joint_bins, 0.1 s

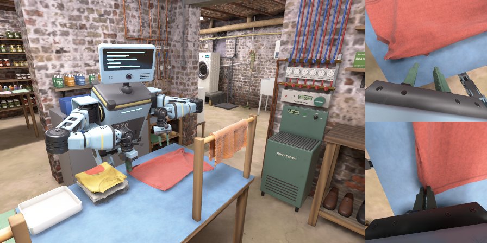R joints 113 49 -96 129 81 -84 -16, 384 -188 848, 0 0 -100, 99 11 0, 5. L joints 115 35 -90 139 77 -92 69, 347 110 895, 16 -2 -99, -57 -82 -8, 38. Torso joints 386. Base. Camera 1307 -733 1478, -65 69 -32, 73 69 1

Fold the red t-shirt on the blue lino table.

128 128 128 128 128 128 128 14 125 127 126 129 121 127 144 87 128 128 128 128
